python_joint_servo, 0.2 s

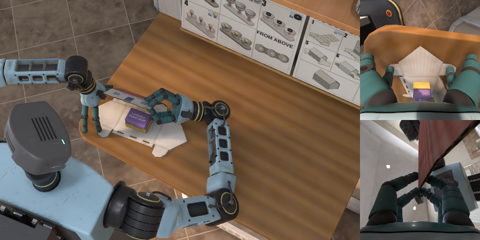R joints 33 35 -39 81 -20 91 -49, 413 -88 188, -40 82 41, -71 0 -70, 0, tips 18 -8 126, 19 5 126, -19 6 126, -19 -7 126. L joints 75 46 -87 112 -96 75 63, 423 98 10, -1 -23 -97, 100 -3 0, 112, tips 19 89 118, 19 -89 117, -19 -66 131, -19 67 130. Torso joints 655. Camera -253 -534 1582, 41 22 -88, 38 -92 -5
right.servo_j([0.573, 0.609, -0.683, 1.415, -0.347, 1.584, -0.861])
right.gripper.move(0.000)
right.move_thumb(0.018, -0.008, 0.126)
right.move_index(0.019, 0.005, 0.126)
right.move_middle(-0.019, 0.006, 0.126)
right.move_ring(-0.019, -0.007, 0.126)
left.servo_j([1.310, 0.806, -1.512, 1.952, -1.680, 1.309, 1.101])
left.gripper.move(0.112)
left.move_thumb(0.019, 0.089, 0.118)
left.move_index(0.019, -0.089, 0.117)
left.move_middle(-0.019, -0.066, 0.131)
left.move_ring(-0.019, 0.067, 0.130)
torso.move(0.655)

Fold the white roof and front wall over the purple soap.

right.servo_j([0.624, 0.600, -0.689, 1.389, -0.429, 1.656, -1.013])
right.move_thumb(0.018, 0.005, 0.119)
right.move_index(0.019, -0.016, 0.112)
right.move_middle(-0.019, -0.015, 0.112)
right.move_ring(-0.019, 0.016, 0.111)
left.servo_j([1.305, 0.797, -1.521, 1.939, -1.684, 1.312, 1.099])
left.move_thumb(0.019, 0.090, 0.117)
left.move_index(0.019, -0.089, 0.118)
left.move_middle(-0.019, -0.060, 0.133)
left.move_ring(-0.019, 0.059, 0.133)
